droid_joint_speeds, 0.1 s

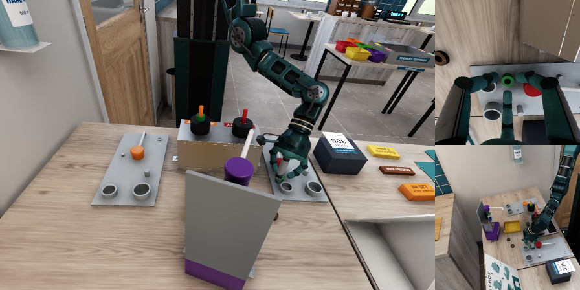R joints -39 24 53 -41 -72 -92, 461 218 35, -1 0 -100, -78 62 1, 37, tips 0 -27 153, 23 13 152, -23 13 153. Torso joints 802. Base. Camera 898 -80 505, -77 15 -62, 12 99 10

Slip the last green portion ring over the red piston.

[0.00, -0.01, 0.02, 0.00, -0.01, -0.01, 0.75, 0.000, 0.000, 0.000, 0.000, 0.000, 0.000, 0.000, 0.000, 0.000, 0.000, 0.000, 0.000, 0.00]
